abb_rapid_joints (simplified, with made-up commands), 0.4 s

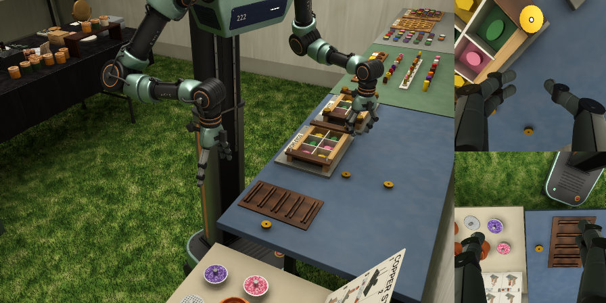R joints -28 33 132 29 -98 -91, 269 -309 192, 0 0 -100, -38 92 0, 126, tips 0 -75 146, 12 74 147, -12 74 147. L joints -16 18 107 18 -90 -112, 332 318 99, 0 0 -100, 46 89 0, 39, tips 0 28 145, 12 -28 147, -12 -28 146. Torso joints 931. Base. Camera 1067 -865 881, -67 51 -55, 62 78 -4
T_ROB_R: MoveAbsJ [-28.2,32.8,131.6,29.0,-98.0,-91.2], v10, fine, tool0;
T_ROB_R: g_MoveTo 126.1;
T_ROB_R: Set_thumb [0.0,-74.9,145.6];
T_ROB_R: Set_index [11.5,73.7,146.7];
T_ROB_R: Set_middle [-11.5,73.7,146.7];
T_ROB_L: MoveAbsJ [-15.8,18.5,107.0,17.9,-90.4,-111.9], v10, fine, tool0;
T_ROB_L: g_MoveTo 38.9;
T_ROB_L: Set_thumb [0.0,28.3,145.2];
T_ROB_L: Set_index [11.5,-27.6,146.7];
T_ROB_L: Set_middle [-11.5,-27.8,146.5];
Set_torso [931.3];
Set_base [0.0,0.0,0.0];

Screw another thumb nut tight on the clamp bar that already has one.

T_ROB_R: MoveAbsJ [-28.2,32.8,131.5,29.0,-98.0,-91.2], v10, fine, tool0;
T_ROB_R: Set_index [11.5,73.6,146.8];
T_ROB_R: Set_middle [-11.5,73.6,146.8];
T_ROB_L: MoveAbsJ [1.8,5.6,90.2,5.6,-91.8,-72.8], v300, fine, tool0;
T_ROB_L: g_MoveTo 38.8;
T_ROB_L: Set_thumb [0.0,28.3,145.3];
T_ROB_L: Set_index [11.5,-28.0,146.6];
T_ROB_L: Set_middle [-11.5,-27.9,146.4];
Set_base [0.0,-0.1,0.0];
